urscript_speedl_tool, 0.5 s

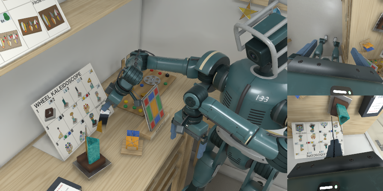R -104 833 1029, -50 85 12, -24 0 -97, 1. L 198 804 809, 0 100 0, -69 0 72, 110. Base. Camera 1145, 4 60 80, 100 -6 0

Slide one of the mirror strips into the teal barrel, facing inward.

speedl(in_tool([-0.034, 0.061, 0.024, 0.00, 0.00, 0.00]), a=5) # right
rq_move(255) # right
speedl(in_tool([0.000, 0.000, 0.000, 0.00, 0.00, 0.00]), a=5) # left
rq_move(0) # left
set_base([0.000, 0.000, 0.000])
